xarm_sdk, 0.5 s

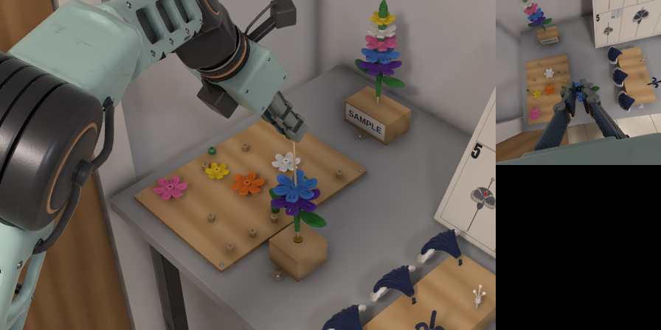R 584 -74 261, 51 -17 -85, -30 -95 1, 12. Base. Camera -152 -437 919, 65 38 -66, 46 -89 -6
arm.set_servo_cartesian([583.6, -73.6, 261.1, 179.5, -32.2, -17.3])
arm.set_gripper_position(73)
base.move(0.0, 0.0, 0.0)

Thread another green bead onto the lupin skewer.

arm.set_servo_cartesian([590.5, -74.1, 258.1, 179.5, -32.3, -17.3])
arm.set_gripper_position(0)
